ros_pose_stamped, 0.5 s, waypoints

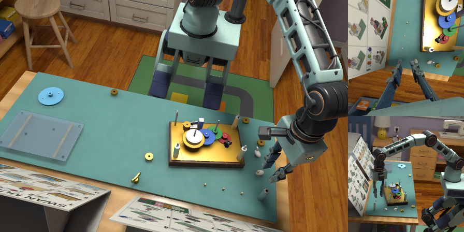R 591 291 144, -1 -1 -100, -89 -46 1, 29. Base. Camera 980 57 772, -61 -7 -79, -22 97 9
pose: {position: {x: 0.5910, y: 0.2912, z: 0.1442}, orientation: {x: 0.854, y: -0.521, z: -0.003, w: 0.005}}
gripper: {position: 0.0291}
base: {forward: 0.0000, left: 0.0000, turn_left: 0.000}

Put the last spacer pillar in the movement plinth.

pose: {position: {x: 0.6157, y: 0.3035, z: 0.1188}, orientation: {x: 0.854, y: -0.521, z: 0.000, w: 0.000}}
base: {forward: -0.0001, left: -0.0002, turn_left: 0.000}
